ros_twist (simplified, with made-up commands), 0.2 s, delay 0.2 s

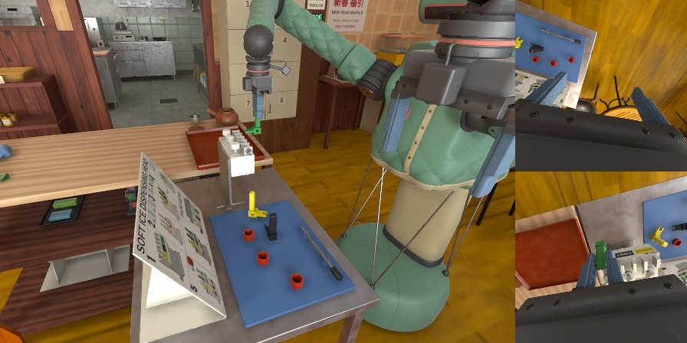R 635 -192 247, 0 0 -100, 10 100 0, 17. L 674 389 366, 0 0 -100, 0 100 0, 110. Base. Camera 993 563 519, -37 -78 -50, -91 42 1

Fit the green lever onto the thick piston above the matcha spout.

right_twist: {linear: {x: 0.000, y: 0.003, z: 0.002}, angular: {x: 0.00, y: 0.00, z: 0.00}}
right_gripper: {position: 0.000}
left_twist: {linear: {x: -0.003, y: 0.003, z: 0.001}, angular: {x: 0.00, y: 0.00, z: 0.00}}
left_gripper: {position: 0.110}
cmd_vel: {linear: {x: 0.000, y: 0.000}, angular: {z: 0.00}}
